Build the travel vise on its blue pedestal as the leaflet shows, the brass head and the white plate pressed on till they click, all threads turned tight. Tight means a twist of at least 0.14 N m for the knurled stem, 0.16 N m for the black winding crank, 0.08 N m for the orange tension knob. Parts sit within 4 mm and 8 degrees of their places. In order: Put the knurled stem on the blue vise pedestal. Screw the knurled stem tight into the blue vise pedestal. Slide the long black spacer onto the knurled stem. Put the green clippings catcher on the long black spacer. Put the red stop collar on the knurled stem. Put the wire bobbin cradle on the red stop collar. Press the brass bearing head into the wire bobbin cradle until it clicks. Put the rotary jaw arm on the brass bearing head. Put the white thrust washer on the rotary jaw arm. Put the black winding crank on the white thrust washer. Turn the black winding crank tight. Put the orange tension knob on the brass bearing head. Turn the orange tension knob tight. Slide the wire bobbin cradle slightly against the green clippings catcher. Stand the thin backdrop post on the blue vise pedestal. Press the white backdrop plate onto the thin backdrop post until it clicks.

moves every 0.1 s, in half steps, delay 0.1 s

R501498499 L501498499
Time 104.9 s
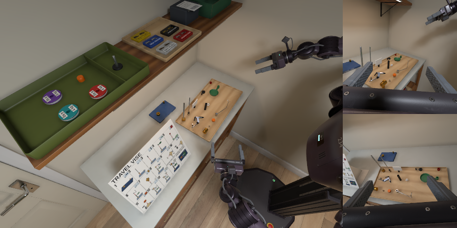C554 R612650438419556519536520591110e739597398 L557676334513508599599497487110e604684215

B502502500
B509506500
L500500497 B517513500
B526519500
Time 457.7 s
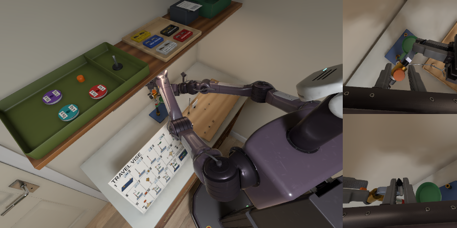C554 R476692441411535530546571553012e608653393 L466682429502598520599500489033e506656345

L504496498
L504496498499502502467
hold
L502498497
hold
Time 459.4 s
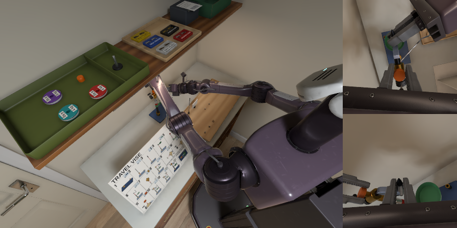C554 R476692441412535530547571552012e608653393 L468682428518598509547499412022e505650347

L505498489500574500500
L501498491500544500500
L502498494500514500500
L501498496
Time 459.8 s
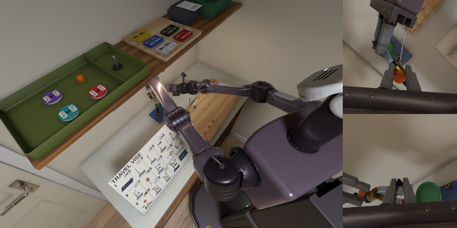C554 R476692441411535530546571553012e608653393 L469682427520598499498500400021e503643349

hold
L501498496502498501516
hold
hold
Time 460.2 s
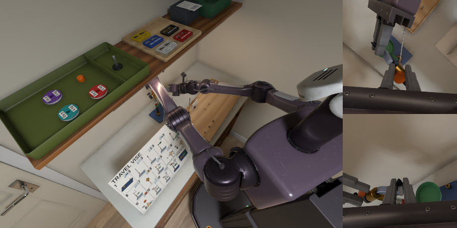C554 R476692441411535530546571553012e608653393 L469682427521598499497500400020e503643349

hold
hold
hold
L506498494501500503500
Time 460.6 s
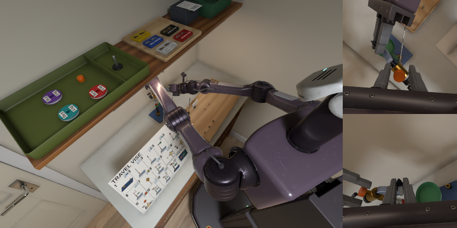C554 R476692441411535530546571553012e608653393 L469682427520598500497500400036e503644348

L514500490507500507500
L524504482514498512500
L531506475519498518500
L538506473523498523500e548590465
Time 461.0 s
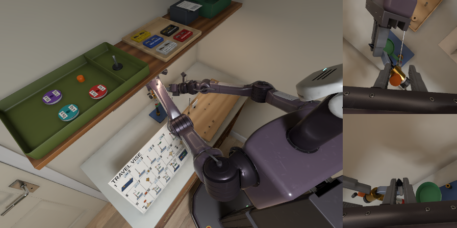C554 R476692441411535530546571553012e608653393 L471682424513599507498508400036e506654346

L541508472525498524500
L541508472526498525500
L541506472526498525500
L540504469525498524500
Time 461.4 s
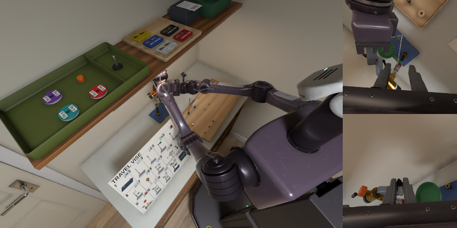C554 R476692441411535530546571553012e608653393 L480684418494596527496527404036e517675335

L539504471525500524500
L538504473528500523500
R502498501500498500500 L536504476523498520500
R501496503500494500500 L531502480518498517500
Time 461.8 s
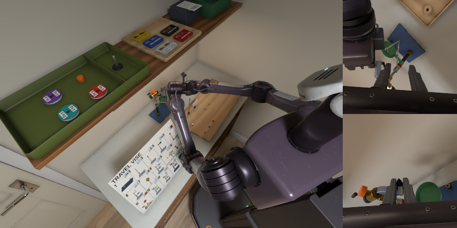C554 R476692441411535530546571553012e608653393 L488685412477586546490544411036e520689318

R501498503499492502500 L518500488510500509500
R501498503499494502500 L508500496
R502496501500496500500
L503500499500500500500
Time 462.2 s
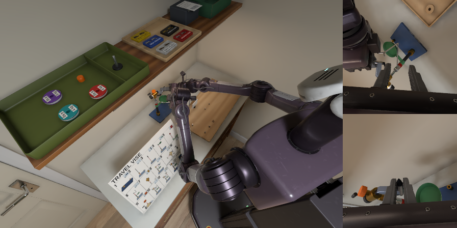C554 R476692442410535525543571555012e606652392 L491686410471581551488549414036e516692308

hold
hold
L504498498
hold
hold
